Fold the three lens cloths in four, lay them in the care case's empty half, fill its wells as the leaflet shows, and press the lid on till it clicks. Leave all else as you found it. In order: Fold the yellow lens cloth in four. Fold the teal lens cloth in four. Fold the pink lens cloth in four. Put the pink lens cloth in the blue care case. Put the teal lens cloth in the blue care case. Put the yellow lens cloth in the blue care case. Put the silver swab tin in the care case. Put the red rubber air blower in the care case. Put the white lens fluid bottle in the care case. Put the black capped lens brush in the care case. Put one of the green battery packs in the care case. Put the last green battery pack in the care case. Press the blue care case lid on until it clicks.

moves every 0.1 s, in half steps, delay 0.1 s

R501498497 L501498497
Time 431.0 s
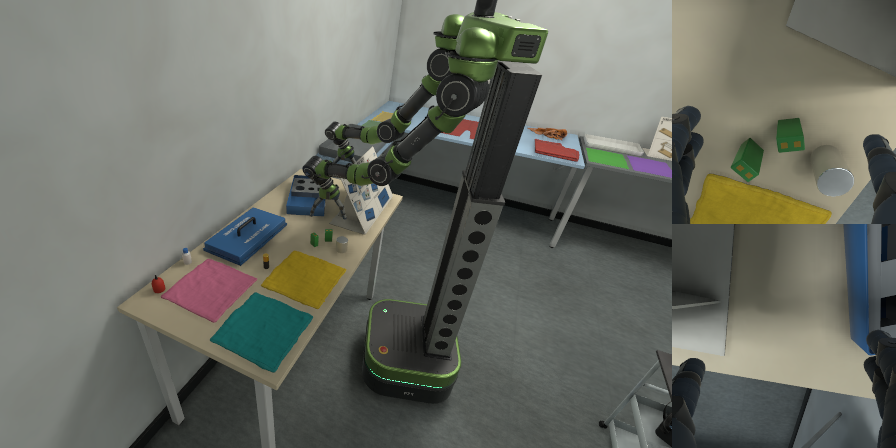C534 R521725713500600500401500513126t500425646i512574647m488574647e569645665 L501724601500600500599500487126t500575645i512426647m488426647e552644555

R501496497500498500500 L498496496501498502500
R499492498500494500500 L493494494502498504500
R497488499500488500500 L487492490503496507500
R496486500500484500500 L480490489503494512500
R491482499500478500500 L474484485505490517500
R489478500500472500500 L471480482507488521500
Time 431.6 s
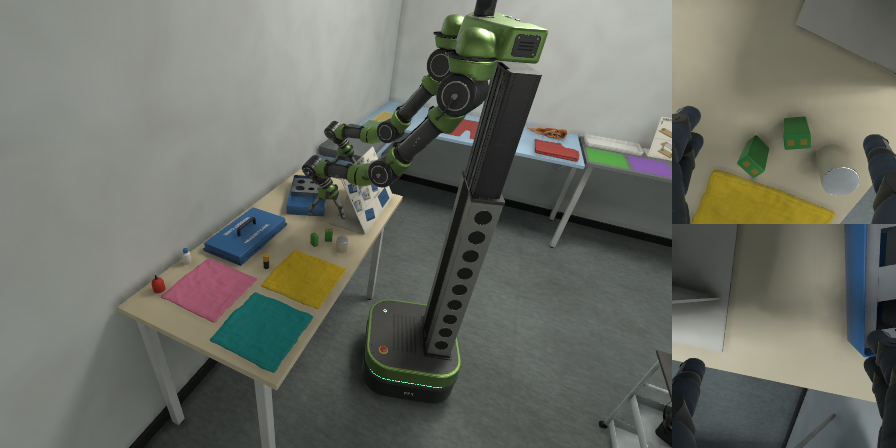C534 R520723714500600500400500506126t500425646i512574647m488574647e569645664 L498723600495600501599505490126t500575645i512426647m488426647e553645553

R487476499501468502500 L470476480506486524500
R485474500501464502500 L468472481507486527500
R483472501502462499500 L472470479505486528500
R483472501502462499500 L477468477506486530500
R483472501500462500500 L483466475506486530500
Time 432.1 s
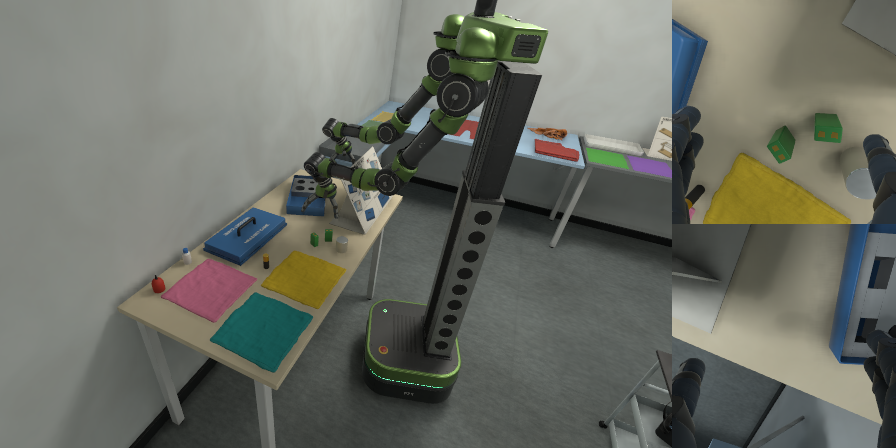C534 R516718714500600500402500480126t500425646i512574647m488574647e569646662 L491718596476597504597524501126t500575645i512426647m488426647e561651546

R483474501500462500500 L491466473506488530500
R481474502500462500500 L508466479504490529500
R480474500500462500500 L533468486502494530500
R480474500501460502500 L556472494503498527500
R480476500501460502500 L568476501501504523500
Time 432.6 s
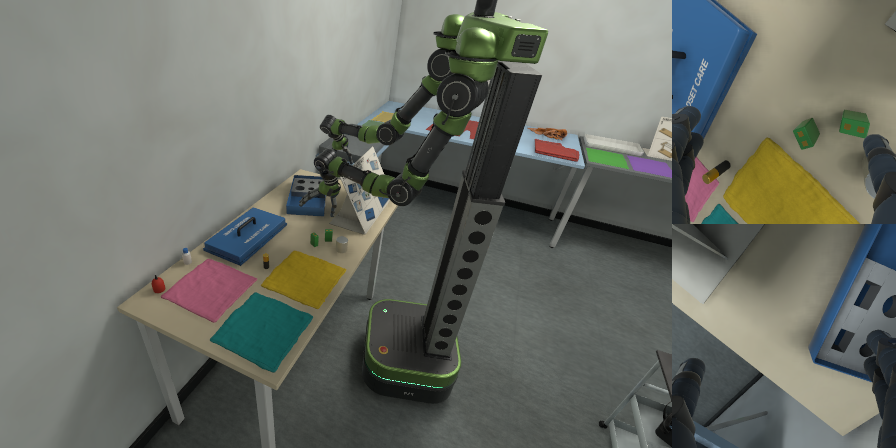C534 R511712715500600500413500450126t500425646i512574647m488574647e569647660 L493710592453588505588546509126t500575645i512426647m488426647e575657538

R480478500500462500500 L571480509502508519500
R480478498502462499500 L572484517500512515500
R478478499500462500500 L571484520499512513500
R478480499501462502500 L570484522501514513500
R478480499501462502500 L570482522501514513500
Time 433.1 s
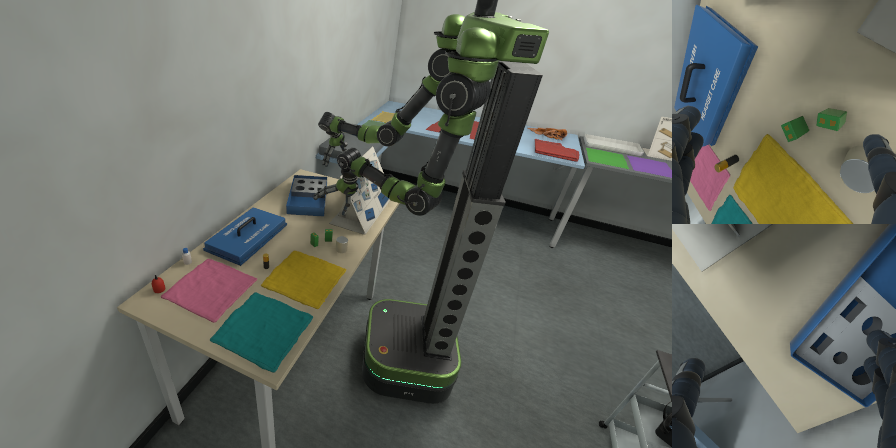C534 R507708715500600500430500429126t500425646i512574647m488574647e568647658 L507706596444582509583556503126t500575645i512426647m488426647e588659531

R479480496501462502500 L569480525501514513500
R479480496500462500500 L565478529501516513500
R479482496500462500500 L560476533503516512500
R480484498500462500500 L557476537505516511500
R479484496500462500500 L555474542505516513500
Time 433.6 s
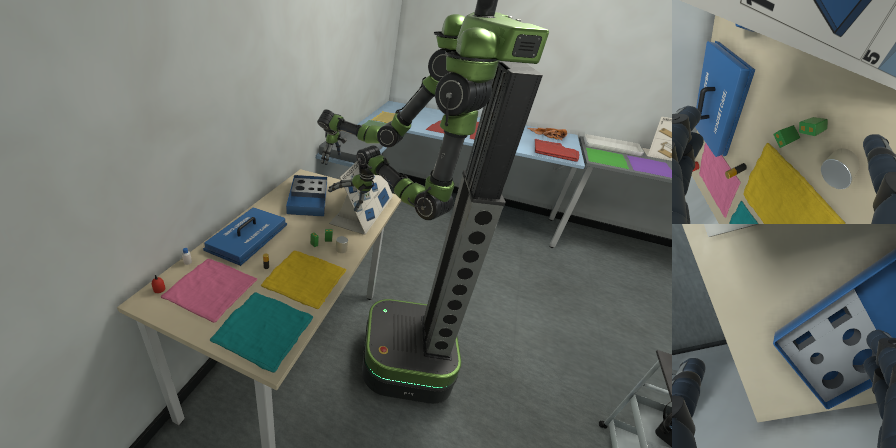C534 R502705715500600500453500412126t500425646i512574647m488574647e569648657 L520702602437576516577564495126t500575645i512426647m488426647e594660526

R479484496501462502500 L556476544505516511500
R479484496501460502500 L555476542505516511500
R479484496501460502500 L555476542506516508500
R479484496502462499500 L557476541507516510500
R477486497500462500500 L557478541506516508500
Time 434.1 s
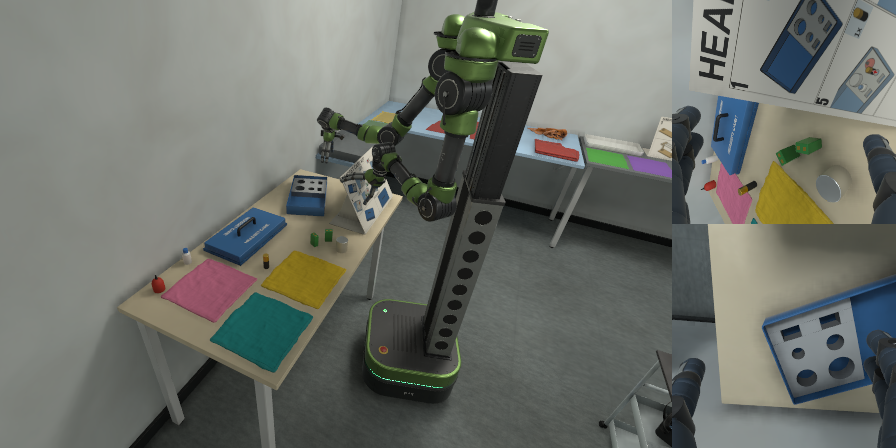C534 R496701715500600500484500401126t500425646i512574647m488574647e569648656 L533696614434569528569571488126t500575645i512426647m488426647e595660524

R477486497500462500500 L558482540506516508500
R477486497501462502500 L560482538506516508500
R479486496501462502500 L563482536505518507500
R479486496501462502500 L564482533505518507500
R479486496500462500500 L565484531505518507500
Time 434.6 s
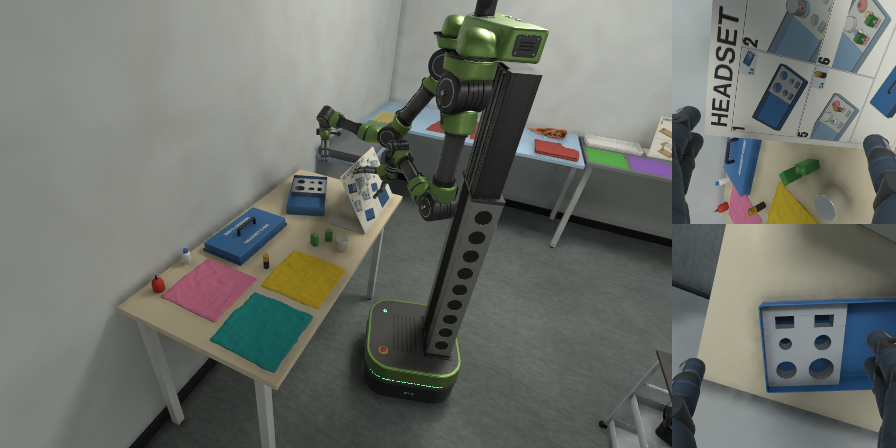C534 R491699714500600500513500401126t500425646i512574647m488574647e569648656 L546692623434564539563576482126t500575645i512426647m488426647e595660523

R479488496500462500500 L565486529507516506500
R480488498500462500500 L566486528506516504500
R480490498501462502500 L567486526506518504500
R480490498501462502500 L569488525504518505500
R481490495501462502500 L568490521504516505500
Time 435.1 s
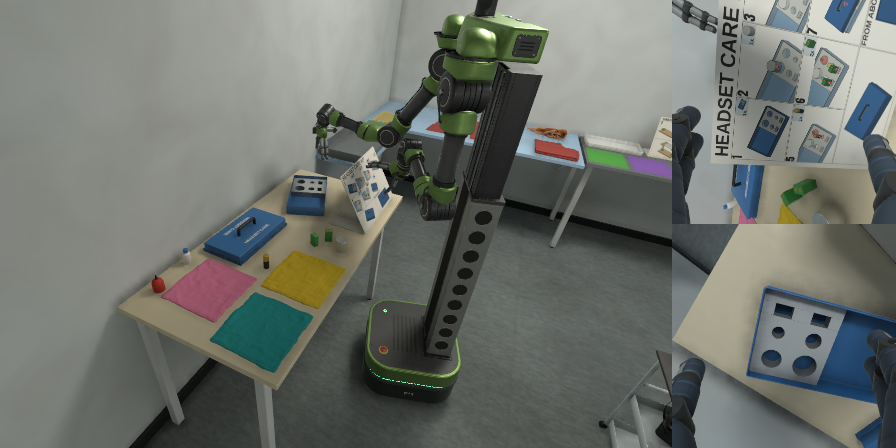C534 R486697714500600500539500408126t500425646i512574647m488574647e568648656 L559689629436560548558579478126t500575645i512426647m488426647e595660522

R482490494500464500500 L565490520504516505500
R485490496500468500500 L559492516503514503500
R486492497500474500500 L551492513503512503500
R488494498501478502500 L541494509503510501500
R492496497501484502500 L530496505503508501500
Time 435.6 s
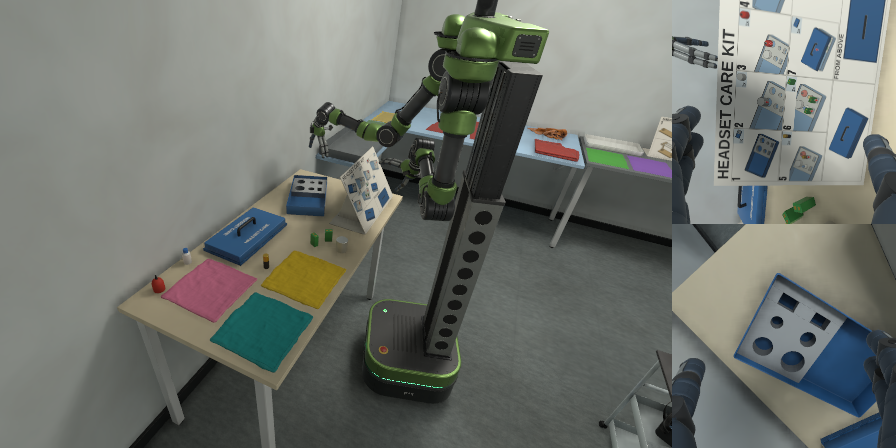C534 R482696714501600500560500420126t500425646i512574647m488574647e568647657 L572687633440557556553581474126t500575645i512426647m488426647e595660522

R497496497500490500500 L520498502
R500496496500494500500
hold
hold
hold
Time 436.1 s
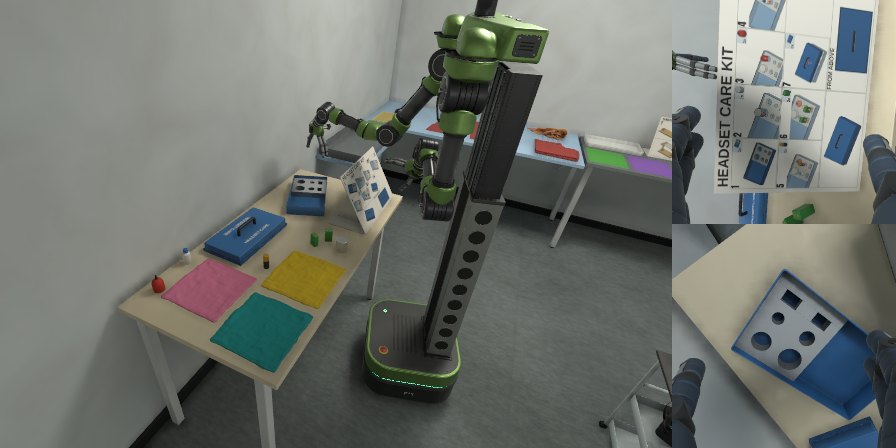C534 R481695714500600500565500424126t500425646i512574647m488574647e568647657 L575687634442556558552581474126t500575645i512426647m488426647e595660522

hold
hold
R503496497 L503498497
L505498496
hold
R503496497
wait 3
R501498497 B500500495
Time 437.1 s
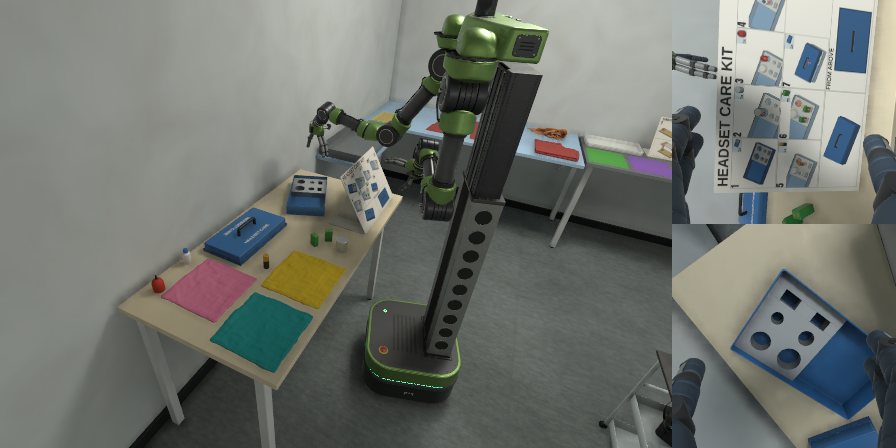C534 R481695713500600500565500424126t500425646i512574647m488574647e568647657 L576687634442556558552581474126t500575645i512426647m488426647e595660522

B500500481
B500500463
B500500448
B500500440
B500500438
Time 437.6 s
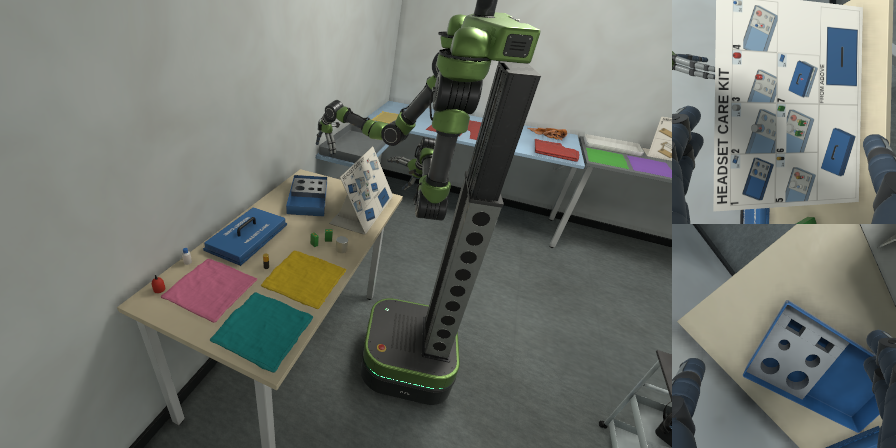C534 R499695729500600501555500417126t500425646i512574647m488574647e580647664 L583687639449556565549581467126t500575645i512426647m488426647e587660527

B500500442
L500498496 B500500452
B500500467
R499496494500500500500 B500500485
hold
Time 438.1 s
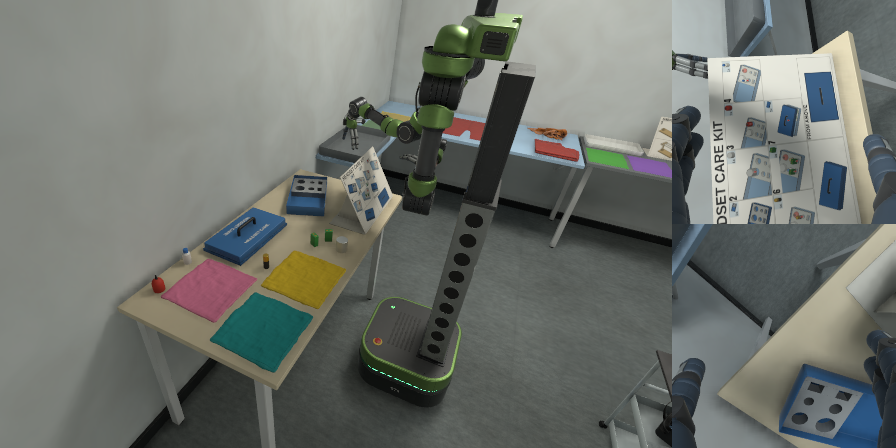C534 R528695749500600500540500408126t500425646i512574647m488574647e594647670 L595687645461556573542581459126t500575645i512426647m488426647e580660532

hold
R501498497
hold
hold
B500502500
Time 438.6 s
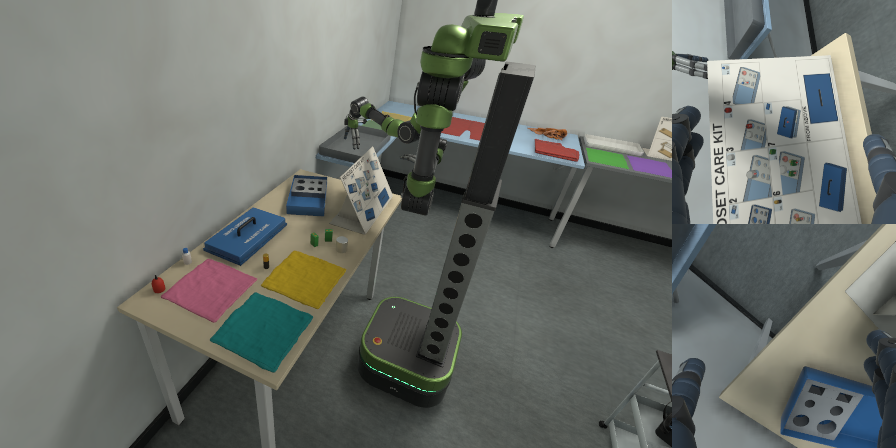C534 R528695749500600500540500408126t500425646i512574647m488574647e594647670 L594687645461556573542581459126t500575645i512426647m488426647e580660532

B500508500
B499517500
B498527500
B497537501
B497545501
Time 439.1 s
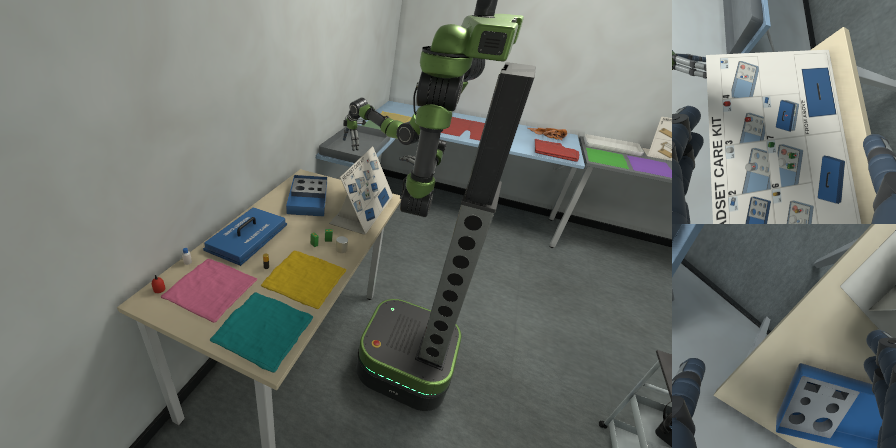C534 R524695739500600500540500408126t500425646i512574647m488574647e590647659 L591687635461557573542581459126t500575645i512426647m488426647e576660521

B497552501
B497557501
B496562501
B496565501
B496568501
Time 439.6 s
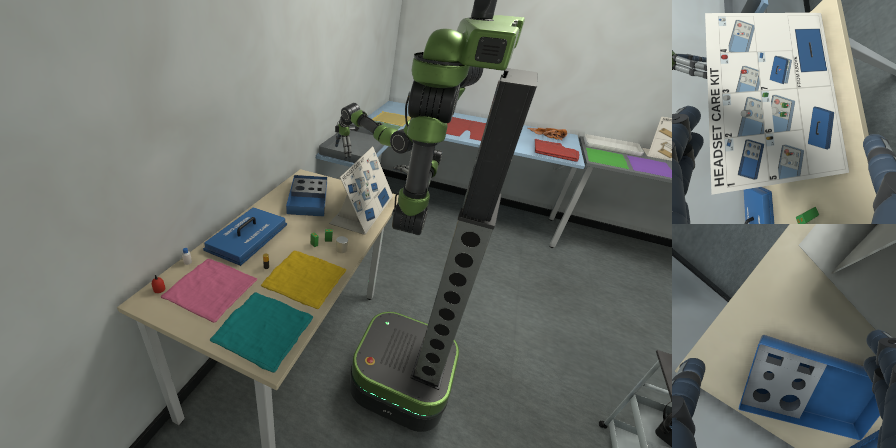C534 R513695711500600500540500408126t500425646i512574647m488574647e578647629 L580687608461556573542581460126t500575645i512426647m488426647e564660492

B496568501
B496567501
B496565501
B496562501
B496556501
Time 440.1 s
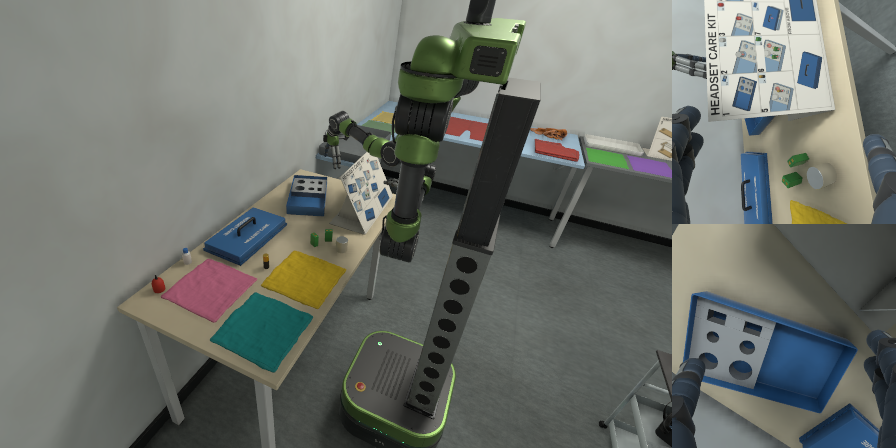C534 R499695676500600500541500409126t500425646i512574647m488574647e565647595 L567687573461556573542581460126t500575645i512426647m488426647e552660458

B497550501
B497543500
B498535500
B498526501
B499517501
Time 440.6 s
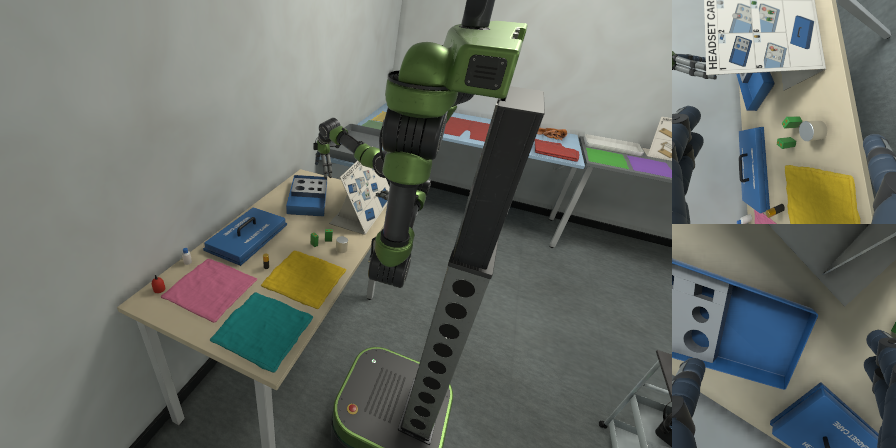C534 R490694653500600500541500409126t500425646i512574647m488574647e557647574 L558687550461556573543581460126t500575645i512426647m488426647e544660437

hold
hold
hold
hold
hold
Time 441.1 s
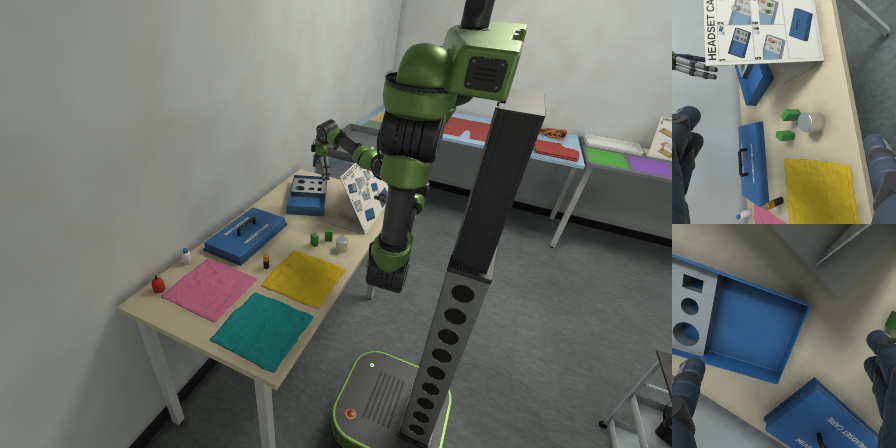C534 R489695651500600500541500409126t500425646i512574647m488574647e556647573 L557687549461557572542581460126t500575645i512426647m488426647e544660435

hold
hold
hold
hold
hold
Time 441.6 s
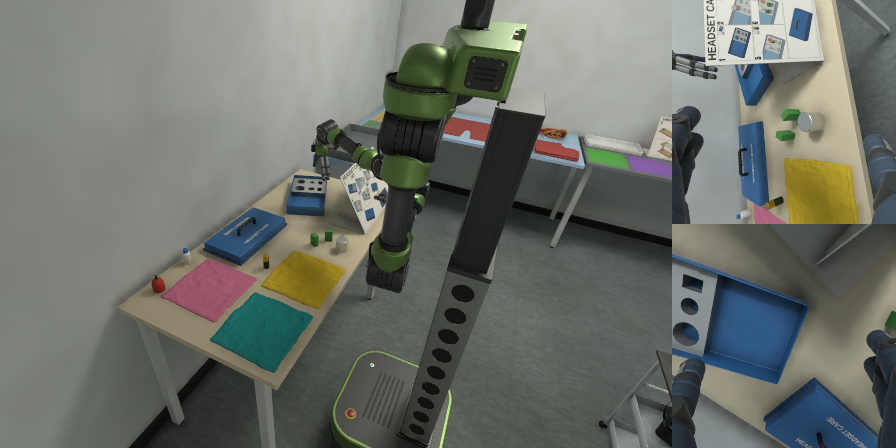C534 R489695651500600500541500409126t500425646i512574647m488574647e556647573 L557687548461556573543581460126t500575645i512426647m488426647e544660435

R499498494500498500500t500507500i500493500m500493500 L493498503501502502500t500492500i500508500m500508500
R496496486t500512500i500488500m500488500 L481494506502504504500t500488500i500512500m500512500
R495496478500496500500t500511500i500489500m500489500 L465490510502506506500t500489500i500511500m500511500
R493494473500494500500t500510499i500490499m500490499 L452488516504508509500t500489500i500511500m500511500
R490496467500492500500t500511500i500489500m500489500 L440486521503512512500t500489500i500511500m500511500
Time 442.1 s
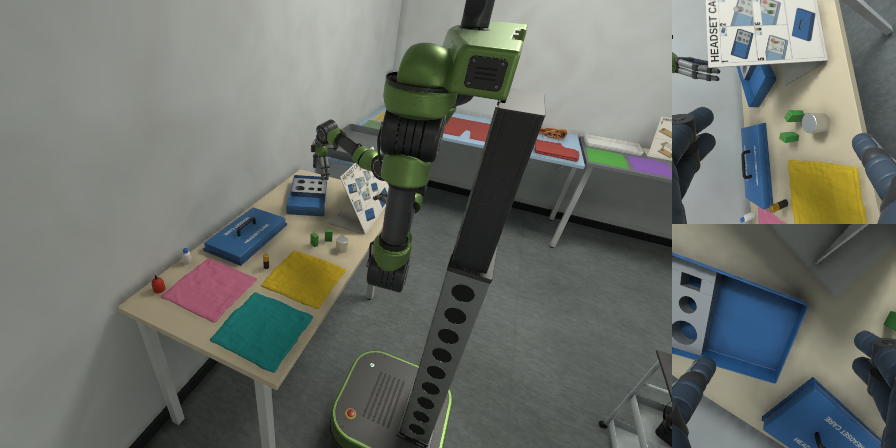C534 R489695649500600500542500409107t500437646i512561647m488561647e557648571 L553686550461555574540582459108t500563646i512438647m488438647e544660435

R488496462500490500500t500511500i500489500m500489500 L427486527504514514500t500489500i500511500m500511500
R486496458500488500500t500512500i500488500m500488500 L414484528503516516500t500489500i500511500m500511500
R486494452500488500500t500511500i500489500m500489500 L407484527502518519500t500489500i500511500m500511500
R485494450500488500500t500511500i500489500m500489500 L401484523500520522500t500489500i500511500m500511500
R487494449500488500500t500511500i500488500m500488500 L399486517499522524500t500489500i500511500m500511500
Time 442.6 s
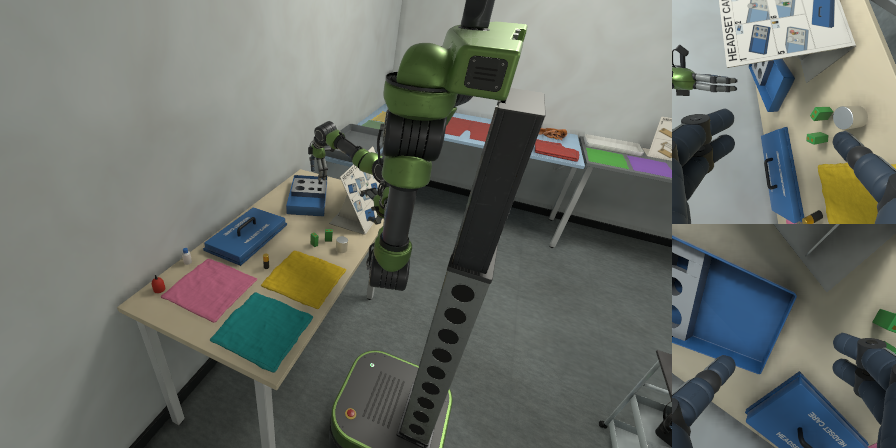C534 R486694641500600500550500413073t500454646i512544647m488544647e558650567 L535683557465550579525587457074t500546646i512455647m488455647e544660436

R487494449500488500500t500512500i500488500m500488500 L396486512498526525500t500489500i500512500m500512500
R488494451500488500500t500512500i500489500m500489500 L397486507497528528500t500488500i500512500m500512500
R487496449500488500500t500508499i500494499m500494499 L398488500495530528500t500492498i500506499m500506499
R488496451500488500500t500503500i500497500m500497500 L403490496493532529500t500497500i500503500m500503500
R487496449500488500500t500508498i500494499m500494499 L411494490490532528500t500492498i500506499m500506499
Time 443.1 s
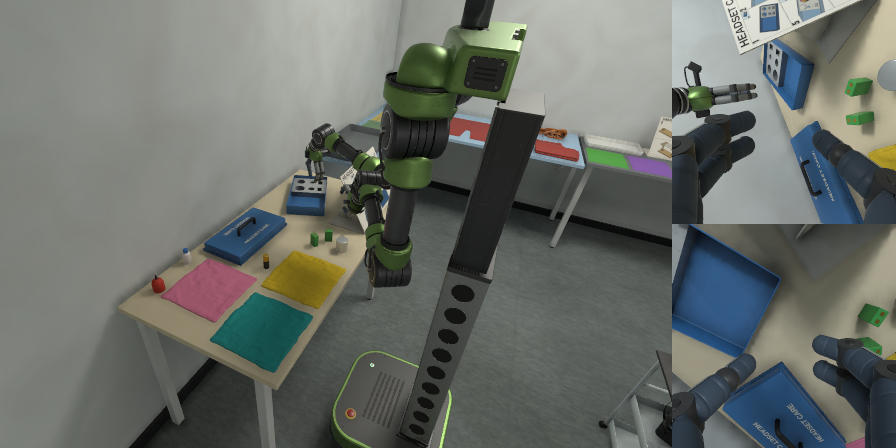C534 R482693629500600500558500419043t500470645i512530646m488530646e559652562 L511680559474545585495587452043t500530645i512470646m488470646e544660438

R489496448498488501500t500516495i500487497m500487497 L420496486488532529500t500484496i500513497m500513497
R489496448498488501500t500499500i500499500m500499500 L432498483488534529500t500497500i500503500m500503500
R490496450500488500500t500494502 L440498482488534527500t500506502i500497501m500497501
R490498450500488500500 L450500480485534526500
R490498450500488500500 L456502479485534526500
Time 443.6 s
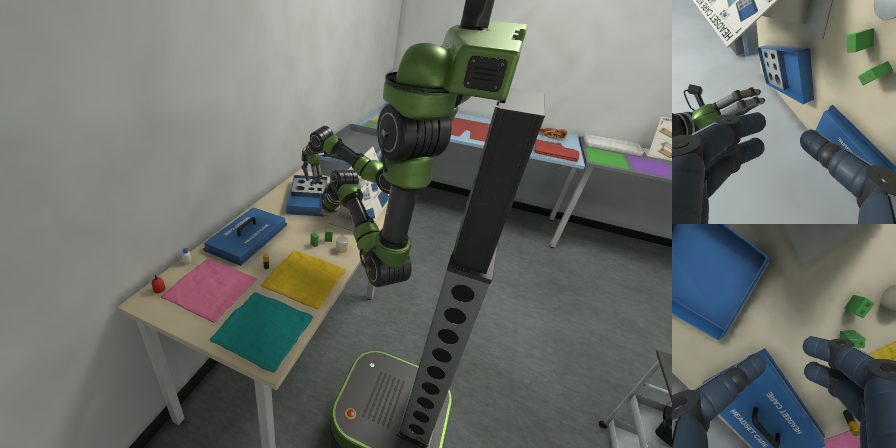C534 R480693619500600500565500424036t500473645i512526646m488526646e561654558 L497680557486549586468580449035t500526645i512475646m488475646e543660441

R488498451500490500500 L460506478485536526500
R490498450500490500500 L462508477484536524500i500499500m500499500
R491498449500490500500i500501500m500501500 L463510474482536525500
R491498447498490501500 L464510472482534523500
R491498449498490501500 L465512469480534524500
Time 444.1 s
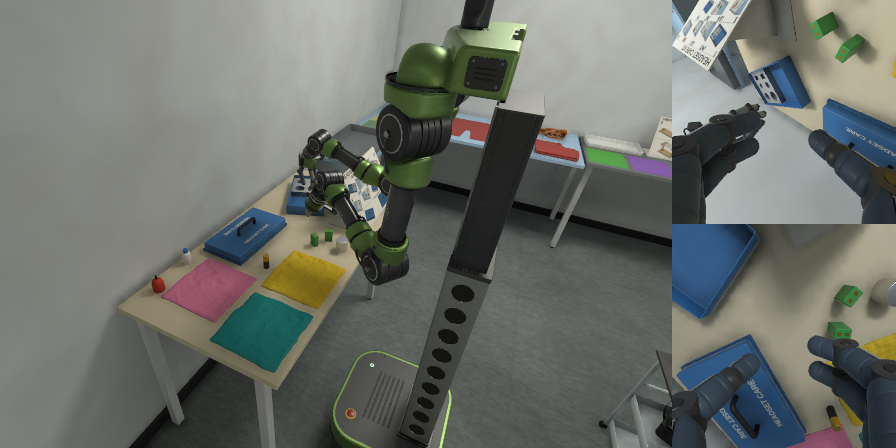C534 R477693609500600500571500429039t500471646i512528646m488528646e563655554 L488681552499558582440565453040t500529646i512472647m488472647e542660443

R491498449500490500500 L464512467480534524500
R491498449500490500500 L464514466479534522500
R491500449500490500500 L463516464479534522500
R491500449500490500500 L464518461479534522500
R494500450500490500500 L466516460477534523500
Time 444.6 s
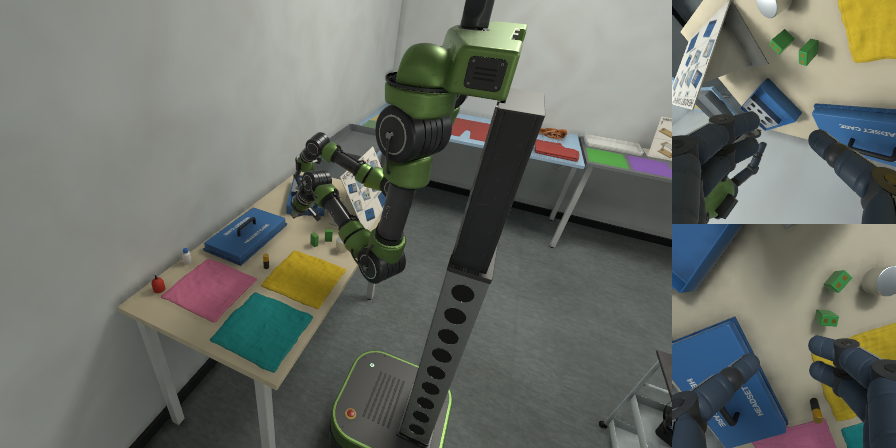C534 R475693598500600500576500435040t500471646i512528646m488528646e565656550 L480685544508570571420547463040t500529646i512472647m488472647e539660445

R496500450500490500500 L465516458476534521500
R496500450498490501500 L465516458476532519500
R496500450498490501500 L464518457476532519500
R496500450500490500500 L465516458476534519500
R498500449500490500500 L465514458476534519500
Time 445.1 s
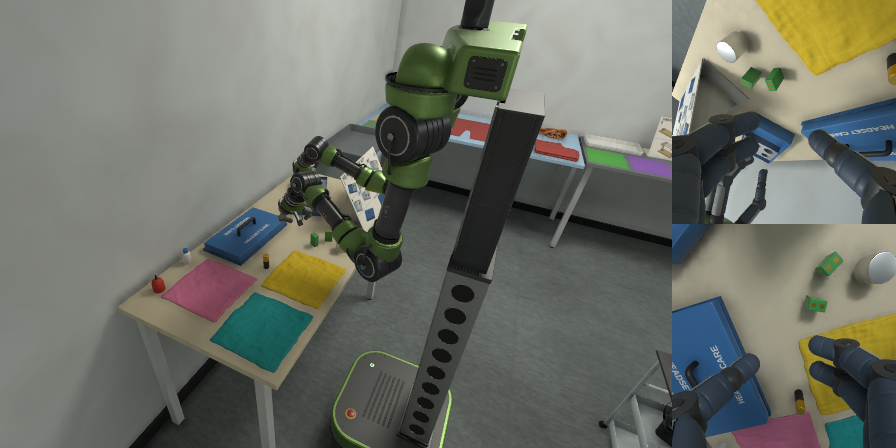C534 R473693586500600500581500441040t500471646i512528646m488528646e567657547 L471690534513584552405526481040t500529646i512472647m488472647e537659446

R498502449500490500500 L465514458476534519500
R498502449500492500500 L464514457476534519500
R498502449500492500500 L465512458475534517500
R500502448500492500500 L465510458473534518500
R500502450500492500500 L466510462473534518500
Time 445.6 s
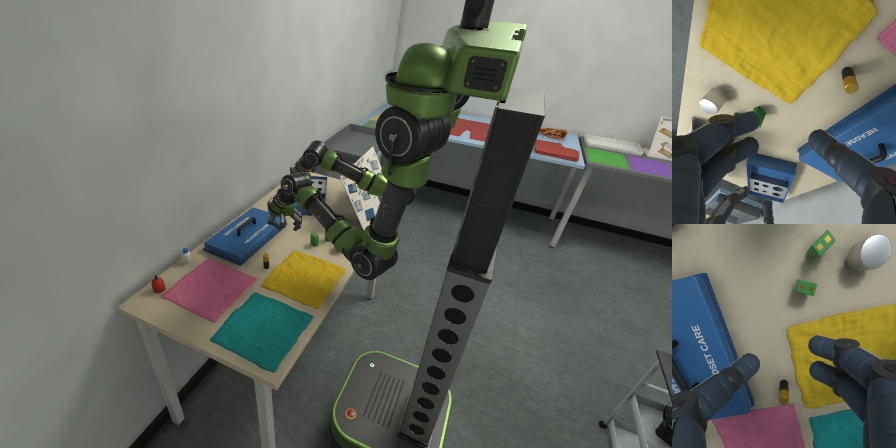C534 R472694576500600500584500446040t500471646i512528646m488528646e569657544 L464693526512593534401513501040t500529646i512472647m488472647e534659448

R500502450498492501500 L465508463473534518500
R500502450498492501500 L465506465475532517500
R501502452500492500500 L469506468476532515500
R500502454500492500500 L472504471478530514500
R501502461500492500500 L475502476479526513500
